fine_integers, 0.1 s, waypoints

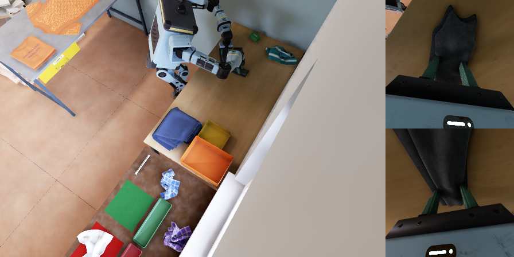R 542 -257 20, 22 -18 -96, 65 76 0, 50. L 451 -44 17, 0 1 -100, 100 -9 0, 50. Base. Camera -30 -1452 1725, 4 39 -92, 99 -17 -3
54235,-25709,2010,9903,26882,-1398,4983,45089,-4445,1678,-23149,-21196,-96,4964,0,0,0

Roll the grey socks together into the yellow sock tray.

54234,-25708,3710,9948,26765,-1548,4985,45089,-4446,3378,-23135,-21206,-48,4987,28,31,3
